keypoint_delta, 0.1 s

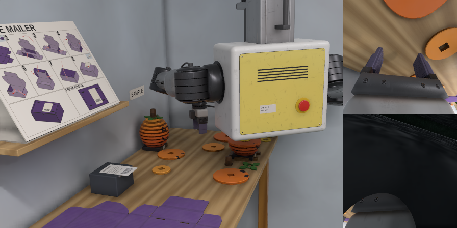R 449 561 1824, 0 100 0, 100 0 4, 64. L 113 529 1808, 0 100 0, 24 0 -97, 74. Base. Camera 592, -1 24 97, 100 5 0

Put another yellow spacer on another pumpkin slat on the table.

R499516500500500500500500500 L500500500 B500500500
